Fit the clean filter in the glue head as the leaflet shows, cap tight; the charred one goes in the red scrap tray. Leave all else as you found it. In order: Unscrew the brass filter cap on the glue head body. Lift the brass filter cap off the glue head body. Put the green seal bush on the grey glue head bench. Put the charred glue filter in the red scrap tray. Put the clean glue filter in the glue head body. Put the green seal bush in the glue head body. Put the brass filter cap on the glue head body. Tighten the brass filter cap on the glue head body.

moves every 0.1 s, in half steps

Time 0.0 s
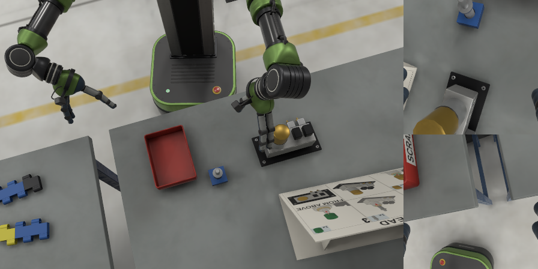C571 R401735352528589464404523481126t500425646i512574647m488574647e396677450 L524723334488593465454526585126t500575645i512426647m488426647e525665424

R500498503t500501500i500499500m500499500 L500498503t500499500i500501500m500501500
R505492506498504501500t500509500i500491500m500491500 L501496502502496499500t500491500i500509500m500509500
R512482511495510504500t500512500i500488500m500488500 L504492502502488496500t500488500i500512500m500512500
R524468521492518509500t500511500i500489500m500489500 L508484501502478493500t500489500i500511500m500511500
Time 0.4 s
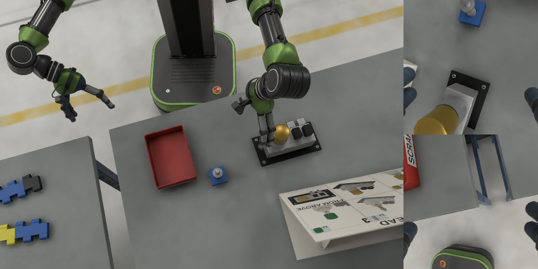C571 R402734353526589463404522484111t500435646i512563647m488563647e397678451 L524722334490593466451526584112t500565646i512436647m488436647e525665424

R532456531488528513500t500510499i500490499m500490499 L511478501503470492500t500489500i500511500m500511500
R541444538485534516500t500511500i500489500m500489500 L514472501504462489500t500489500i500511500m500511500
R544438541483536517500t500511500i500489500m500489500 L517470501505458488500t500489500i500511500m500511500
R547436541483538517500t500512500i500488500m500488500 L520470499507456486500t500489500i500511500m500511500
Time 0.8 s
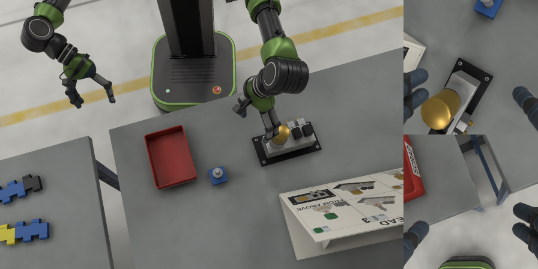C571 R408725358510587453401512500086t500448646i512551647m488551647e403681467 L527718334503595467437527573086t500552646i512449647m488449647e524666425

R547436541483538517500t500511500i500489500m500489500 L521472497507456486500t500489500i500511500m500511500
R545436540482540519500t500511500i500489500m500489500 L527476495505456485500t500490500i500510500m500510500
R545436540480538517500t500512500i500488500m500488500 L530480495505456485500t500491499
R542442535482534516500t500501500i500499500m500499500 L536482495507456486500t500498500i500503500m500503500
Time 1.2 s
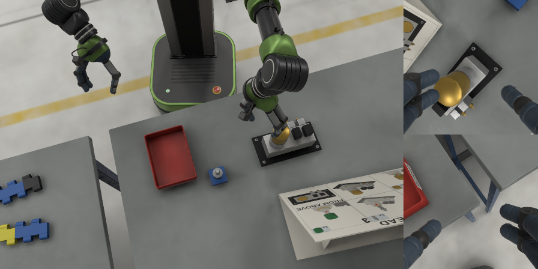C571 R414716364490583445402503521058t500462646i512537647m488537647e406681483 L532715333518595474423530557064t500540645i512460647m488460647e523665424

R535450531484528512500t500511498i500492499m500492499 L541484496507456486500t500491499i500507499m500507499
R524464521488520508500t500504500i500496500m500496500 L546486495507456486500t500500501i500501500m500501500
Rt500511498i500491499m500491499 L547488493505458485500t500501500
Rt500522494i500482496m500482496 L542490493505462488500
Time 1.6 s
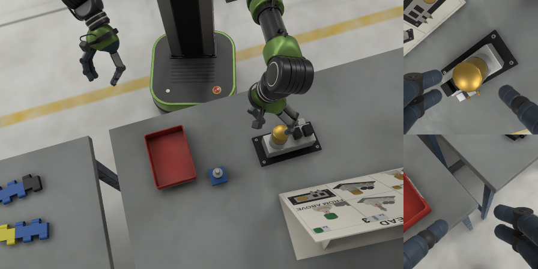C571 R418710367481579441405500532043t500470644i512531646m488531646e404681490 L539713332530594483414535538061t500539646i512462647m488462647e524663421

Rt500499500i500499500m500499500 L536492495504468489500
L524494497502478493500
Rt500488503 L514496501
Ri500504501m500504501 L505496503500494497500
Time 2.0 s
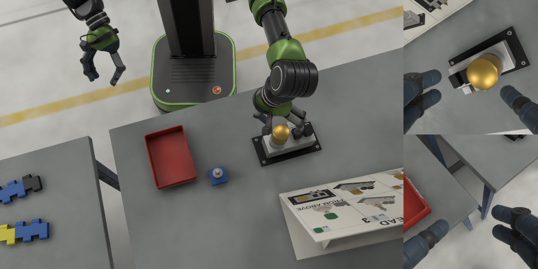C571 R418710367480579441405500532046t500468645i512531646m488531646e404681490 L543712332535593488412537528062t500540646i512461647m488461647e525661418

hold
hold
L498498501
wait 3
R500498506
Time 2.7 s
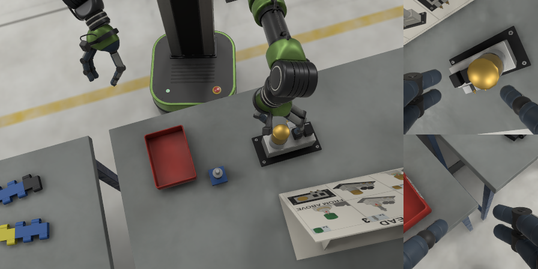C571 R418710367481579441405500532047t500467645i512532647m488532647e404681490 L543712332536593489412538527062t500540646i512461647m488461647e525661418

hold
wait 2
R498500501
L497498503
L490498504500502500500 B501501502
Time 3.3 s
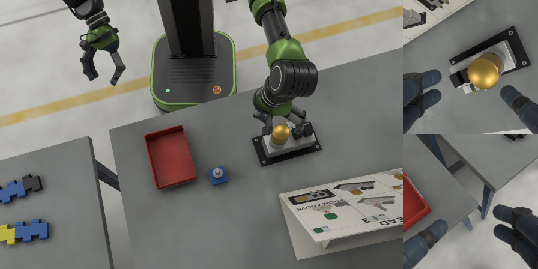C571 R418710367481579441405500532047t500467645i512532647m488532647e404680491 L543712332536593489412538527062t500540646i512461647m488461647e525661418

L481496503 B502502505
L474498501500504500500 B504504507
L466498501500504500500 B505505509
L457500500500506500500 B506506511
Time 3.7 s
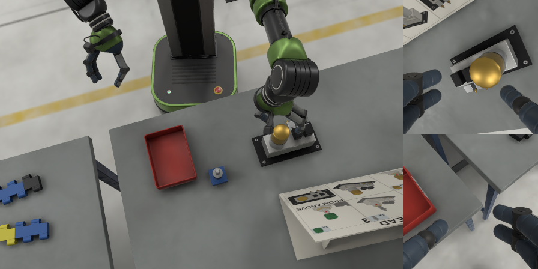C571 R422710365482579441405500530047t500467645i512532647m488532647e406681488 L544711332536593489412538527062t500540646i512461647m488461647e527661418

L448500501500506500500 B506507513
L438498501500508500500 B507508514
L430498502500508500500 B508508516
L425498502500508500500 B509509518
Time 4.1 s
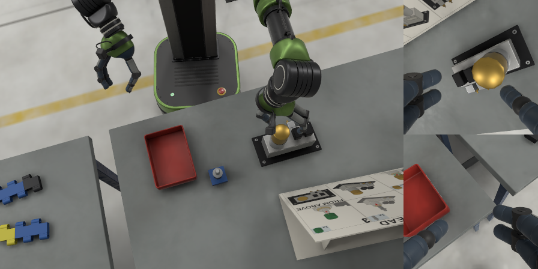C571 R431710360484579440403500526047t500467645i512532647m488532647e409681483 L545712332536592489412538527062t500540646i512461647m488461647e529662419

L418500500500510500500 B509510519
L412498500498510501500 B510511520
L408498501500512503500 B511511521
L405498501501512502500 B511512522
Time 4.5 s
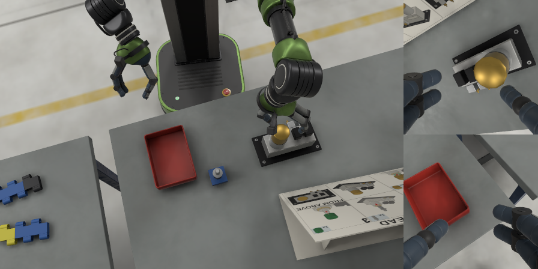C571 R444710355488579439402500520047t500467645i512532647m488532647e415681476 L546712332536593489411538526062t500540646i512461647m488461647e533663419

L401500499500512500500 B511512522
L399500500500512500500 B511512523
L398498502500512500500 B512512523
R500498503 L398498502500512500500 B512512523
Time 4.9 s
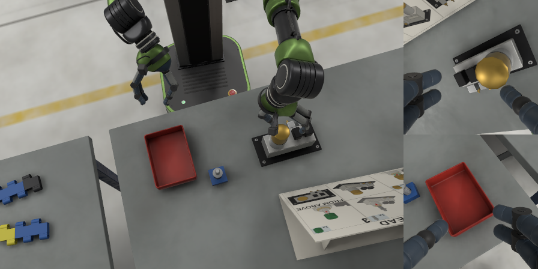C571 R457710350491579439401500514047t500467645i512532647m488532647e422681468 L547712332536593489411538526062t500540646i512461647m488461647e537663419

L399498500500512500500 B511512522
L401498499498512501500 B510512522
L403498502498512501500 B510512521
L409498502498510501500 B510511520
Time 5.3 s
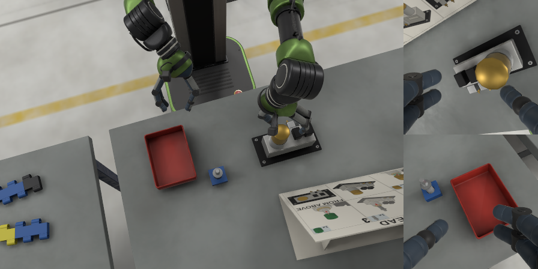C571 R472710345496579438400500507047t500467645i512532647m488532647e429681461 L546712331537592489411538526062t500540646i512461647m488461647e541663419

L413498501500510500500 B510510519
L418498500501510502500 B509509518
L425498499501510502500 B508508516
L432498501500508500500 B507508514
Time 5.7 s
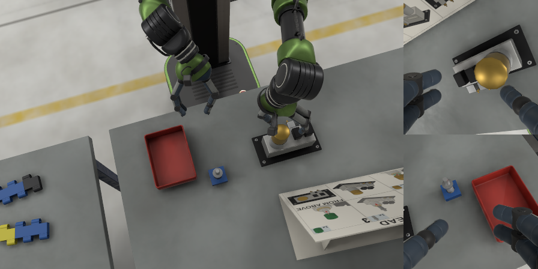C571 R486710342499579438400500501047t500467645i512532647m488532647e435681455 L546712331536593490411538527062t500540646i512461647m488461647e544662419

L439498500500508500500 B507507513
L449498502 B506506511
L459498501498504501500 B504504509
L467500502498504501500 B503503506
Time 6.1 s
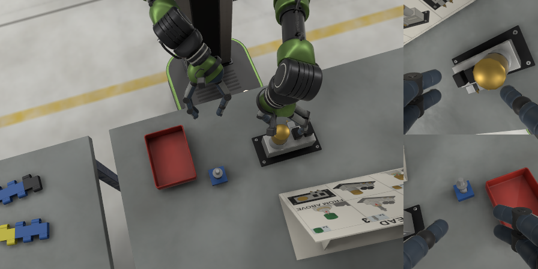C571 R494710340501579438400500498047t500467645i512532647m488532647e439680452 L545712331536593489411538527062t500540646i512461647m488461647e546662419

L476498503 B502502504
L484498503
hold
hold
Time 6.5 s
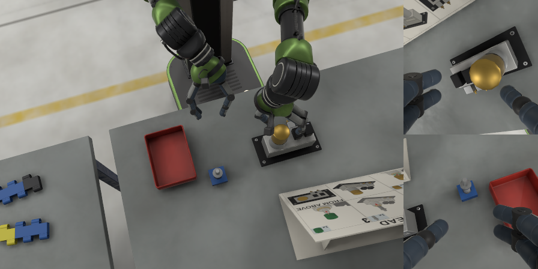C571 R495710340502579438400500497047t500467645i512532647m488532647e440680451 L544712331536593489411538527062t500540646i512461647m488461647e546662419

hold
hold
L501514502
L500532503
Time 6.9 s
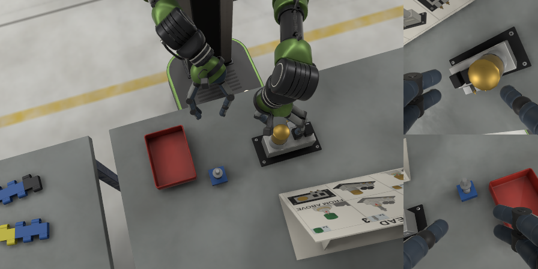C571 R495710340502579438400500497047t500467645i512532647m488532647e440681451 L544712331536593489411538527062t500540646i512461647m488461647e545662419

L500552503
L500564503
L500564503
L500556503500502500500
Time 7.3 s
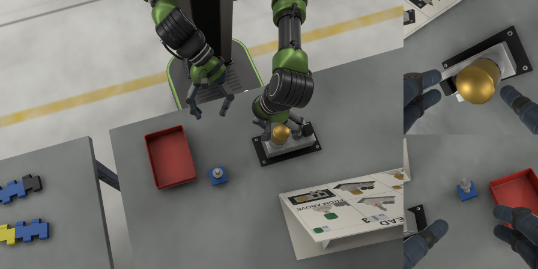C571 R495710340502579438400500497047t500467645i512532647m488532647e440681451 L544723331536593489411538527062t500540646i512461647m488461647e545662419

L500546503
L500538503
L500526503
hold
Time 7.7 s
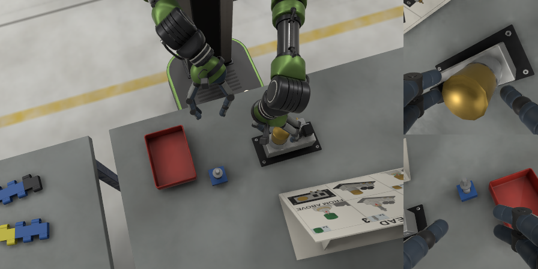C571 R495710340502579438400500497047t500467645i512532647m488532647e440681451 L544729331536593489412538528062t500540646i512461647m488461647e545661418

hold
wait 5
L503498503
hold
hold
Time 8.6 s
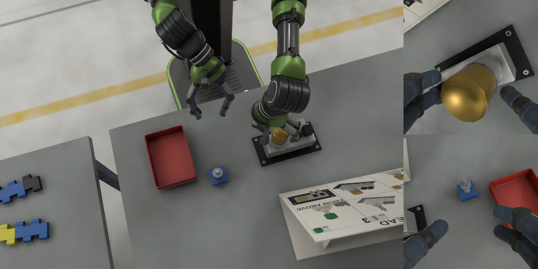C571 R495710340502579438400500497047t500467645i512532647m488532647e440681451 L544729331536593489412538528062t500540646i512461647m488461647e545662419

Lt500492500i500508500m500508500
L501500504t500488500i500512500m500512500
Lt500488500i500512500m500512500
Lt500497499i500503499m500503499
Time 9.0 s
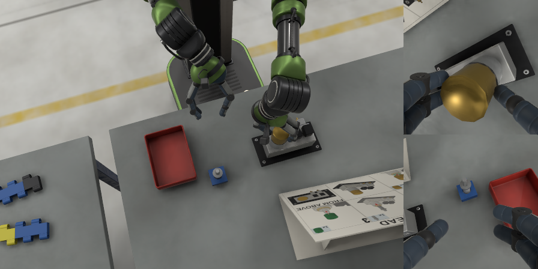C571 R495710340502579438400500497047t500467645i512532647m488532647e440681451 L544729331536593489412537528047t500533646i512469647m488469647e545662419

Lt500486496i500509497m500508497
Lt500474490i500520494m500519494
Lt500466486i500526492m500525492
L501496502500494500500t500468487i500526492
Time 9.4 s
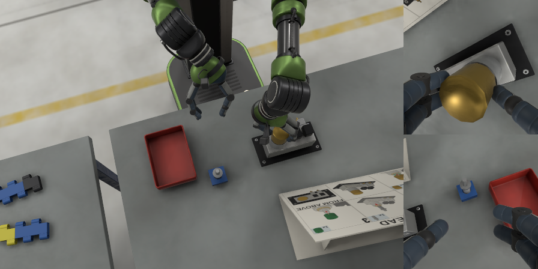C571 R495710340502579438400500497047t500467645i512532647m488532647e440681451 L544729332535593489412537528042t500530644i512470646m488471646e545662419

L500496500500472500500t500467486i500529490m500527491
L502496499499444498500
L502496496499410498500t500467487i500528491
L502496493499384498500
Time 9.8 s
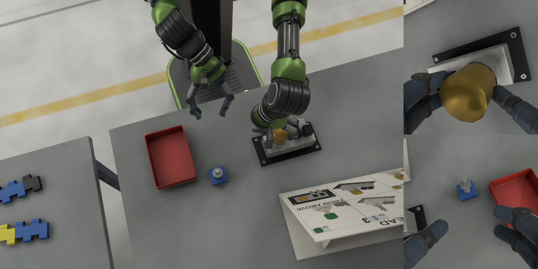C571 R495710340502579438400500497047t500467645i512532647m488532647e440681451 L544729331537593498407537507041t500529644i512471646m488471646e545660417

L505494493499366498500
L505492493499358498500
L506490495499356498500
L509488495499360498500
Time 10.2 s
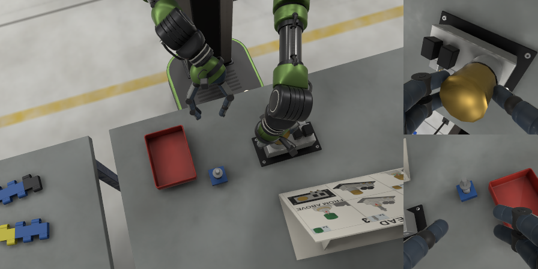C571 R495710340502579438400500497047t500467645i512532647m488532647e440681451 L544729331531593522422538450041t500530644i512471646m488472646e546657413

L509486498497374497500
L507486499497396497500
L506486500497430497500
L504486499
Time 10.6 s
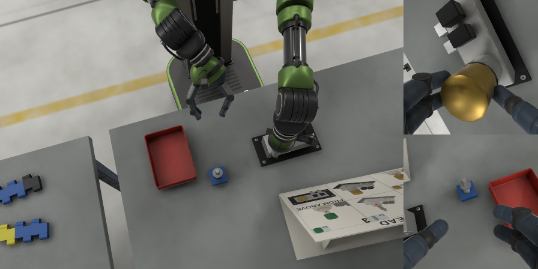C571 R495710340502579438400500497047t500467645i512532647m488532647e440681451 L544729330511593535470537412041t500530644i512471646m488472646e547656412

L503486500
hold
L503486500502498499500
hold
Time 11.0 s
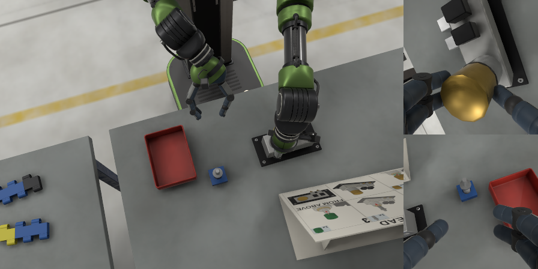C571 R495710340502579438400500497047t500467645i512532647m488532647e440680452 L544729330507593536480537409041t500530645i512471646m488472646e547656412

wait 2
Lt500482495i500514497m500513497
Lt500499500i500501500m500501500
Lt500501500i500499500m500499500
Lt500502500i500497500m500497500
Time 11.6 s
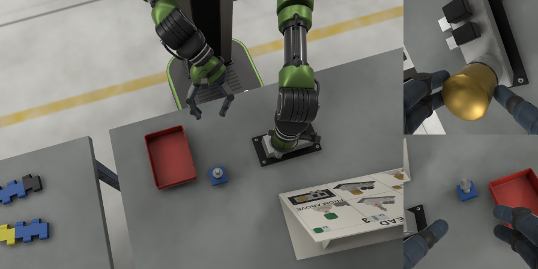C571 R495710340502579438400500497047t500467645i512532647m488532647e440680451 L544728330507593536481537409045t500533645i512470647m488471647e547656412

Lt500503499i500497499m500497499
Lt500505500i500494500m500494500
Li500495500m500494500
Lm500495500
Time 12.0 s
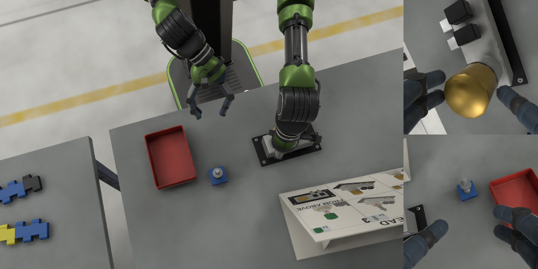C571 R495710340502579438400500497047t500467645i512532647m488532647e440680451 L545727330508593536481537409055t500537645i512465647m488465647e547655411

Lm500498500
hold
L498502504500516500500
L497508505500542500500
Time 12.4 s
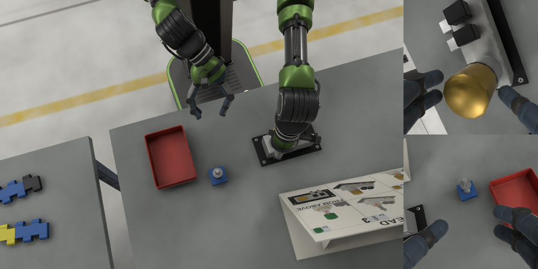C571 R495710340502579438400500497047t500467645i512532647m488532647e440680451 L545728330509593536477537410058t500538645i512463647m488463647e547655411

L495510507500576500500
L495506507500608500500
L494502508500632500500
L494498508500644500500
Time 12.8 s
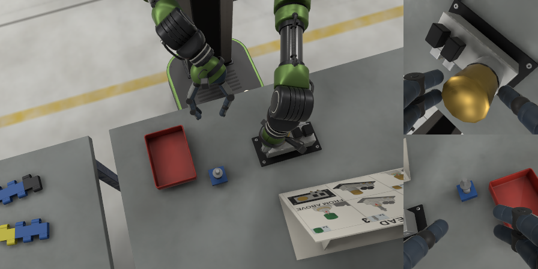C571 R495710340502579438400500497047t500467645i512532647m488532647e440681451 L544729331528592525431538438058t500538645i512463647m488463647e546657413

L495498510498648501500
L497498508500650503500
L498500510501650502500
L501500510501650502500
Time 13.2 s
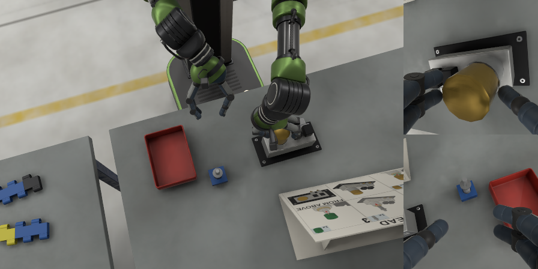C571 R495710340502579438400500497047t500467645i512532647m488532647e440681451 L544729331538592496408538509058t500538645i512463647m488463647e545660417

L501498510501650502500
L504498510501650502500
L505498509501650502500
L507500508500650500500
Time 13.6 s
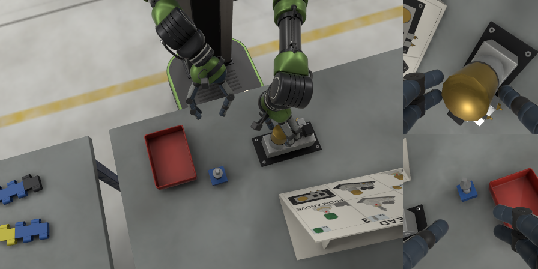C571 R495710340502579438400500497047t500467645i512532647m488532647e440681451 L545729332522593470445538574058t500538645i512463647m488463647e546664422

L508498506500650500500
L507498505502650499500
L507498505502650499500
L505500503502650499500
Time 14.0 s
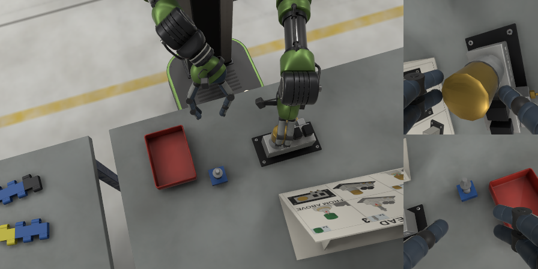C571 R495710340502579438400500497047t500467645i512532647m488532647e440681451 L545729332493592462518538591058t500538645i512463647m488463647e548665423

L507500502502650499500
L507498499502650499500
L506498498502652499500
L506498498502652499500
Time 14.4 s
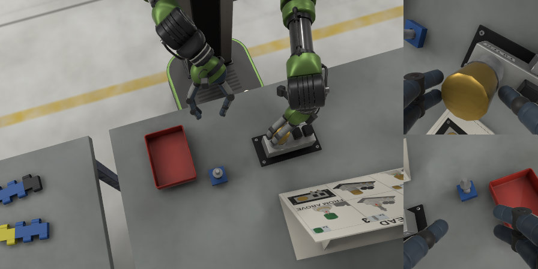C571 R495710340502579438400500497047t500467645i512532647m488532647e440681451 L545729331470592477573538556058t500538645i512463647m488463647e549663420

L503498497500652497500
L502498496499650498500
L502498496499650498500
L499498496499650498500
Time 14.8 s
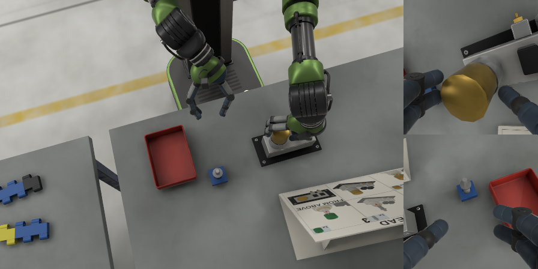C571 R495710340502579438400500497047t500467645i512532647m488532647e440681451 L545729331463592511589538474058t500538645i512463647m488463647e550659416

L499498496499650498500
L496498495499650498500
L496498498499640498500
L496498498497622500500
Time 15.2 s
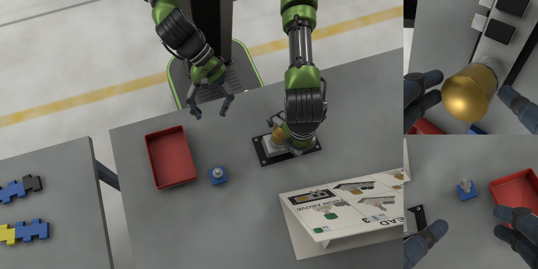C571 R495710340502579438400500497047t500467645i512532647m488532647e440681451 L545729330483592534542538418058t500538645i512463647m488463647e549656412

L497498500497590500500
L500498500498554501500
hold
L501498502
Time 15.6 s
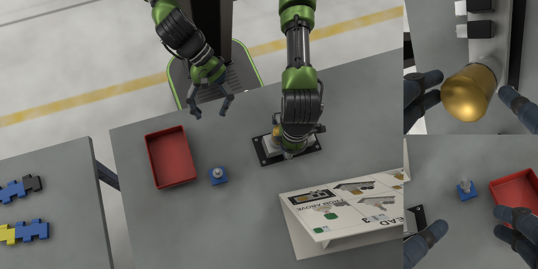C571 R495710340502579438400500497047t500467645i512532647m488532647e440680451 L545729330494593537515538409058t500538645i512463647m488463647e548655411

hold
hold
Lt500496501i500504500m500504500
Lt500488501i500512500m500512500
Lt500488500i500512500m500512500
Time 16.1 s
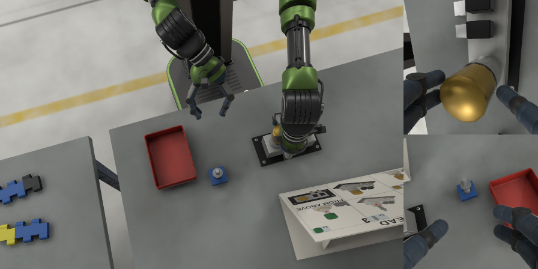C571 R495710340502579438400500497047t500467645i512532647m488532647e440681451 L545729330494593537514538408050t500534646i512467647m488466647e548655411

Lt500496499i500504499m500504499
Lt500485495i500511497m500511497
Lt500472489i500521493m500521493
L501498502500496500500t500467485i500526491m500526491
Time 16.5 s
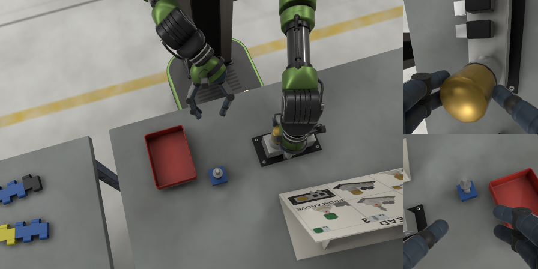C571 R495710340502579438400500497047t500467645i512532647m488532647e440681451 L545729330494593537514538408042t500530645i512470647m488470646e548655411

L503496503500472500500t500468486
L504496505500442500500t500468486i500528490m500528490
L507496508500406500500t500468487m500528491
L507496508500378500500
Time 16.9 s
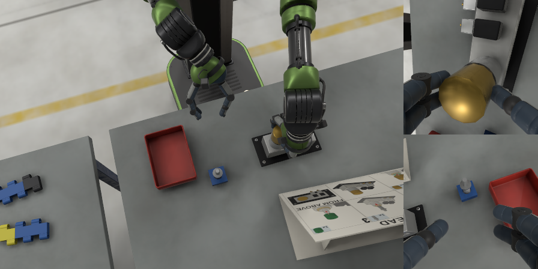C571 R495710340502579438400500497047t500467645i512532647m488532647e440681451 L545729330487593535530537412041t500528644i512471646m488470646e548656412

L506496510502362499500
L506496510502354499500
L505496512502350499500
L502496511500350500500
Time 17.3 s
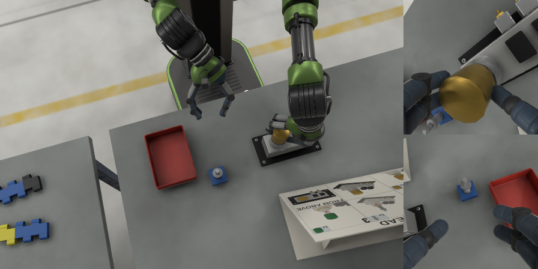C571 R495710340502579438400500497047t500467645i512532647m488532647e440680451 L546729331465593513586537465041t500528644i512471646m488470646e550659416

L501496513501350502500
L499496511501350502500
L498496510501350502500
L495496510501350502500
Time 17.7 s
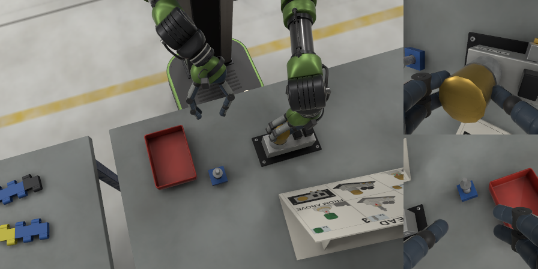C571 R495710340502579438400500497047t500467645i512532647m488532647e440680451 L545729332466593483583538540041t500528644i512471646m488470646e549663421

L494496508501350502500
L494496505501350502500
L493496504501350502500
L494496502498350501500
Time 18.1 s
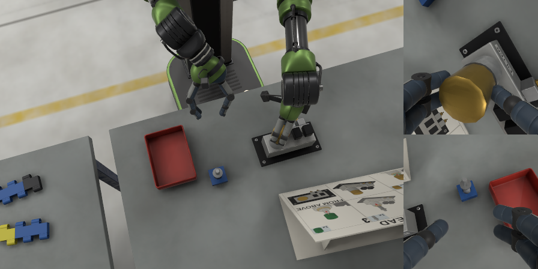C571 R495710340502579438400500497047t500467645i512532647m488532647e440681451 L545729332490593464526537589041t500528644i512471646m488470646e548665423

L493496501498348501500
L494496500498348501500
L495496497498348501500
L496496495498348501500
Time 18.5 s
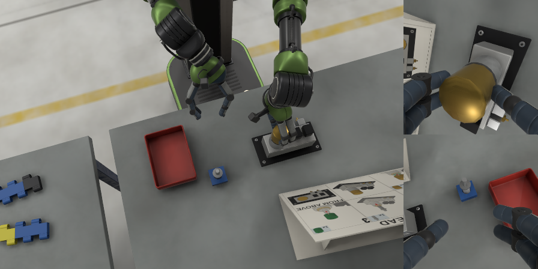C571 R495710340502579438400500497047t500467645i512532647m488532647e440681451 L544729332517593467461537584041t500528644i512471646m488470646e546664422

L498496494497348503500
L498496494497348503500
L500496494496350501500
L502496493497350500500
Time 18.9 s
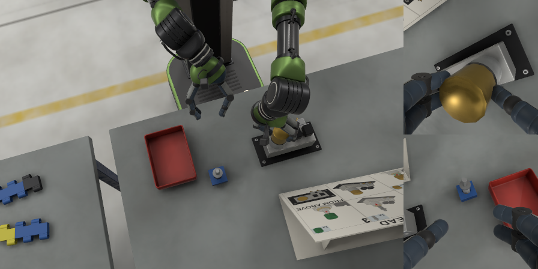C571 R495710340502579438400500497047t500467645i512532647m488532647e440681451 L544729331537593494409537518041t500529644i512471646m488471646e545661417

L503494495497348500500
L506492495497348500500
L507490496499348498500
L507488496499352498500
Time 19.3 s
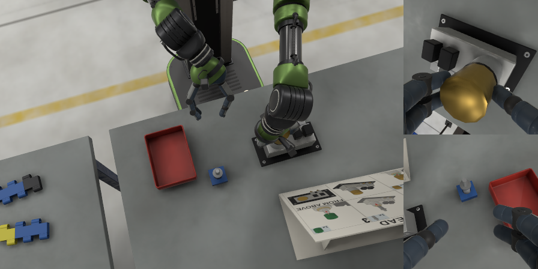C571 R495710340502579438400500497047t500467645i512532647m488532647e440681451 L544729331531593520420537453041t500529644i512472646m488471646e546657413

L507488499497368497500
L507486499497390497500
L506486500497428497500
L503486500
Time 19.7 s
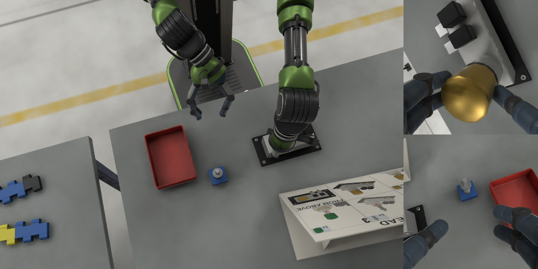C571 R495710340502579438400500497047t500467645i512532647m488532647e440680452 L545729330509593536474537411041t500530645i512473646m488472646e547656412

L501486502500484497500
hold
hold
hold
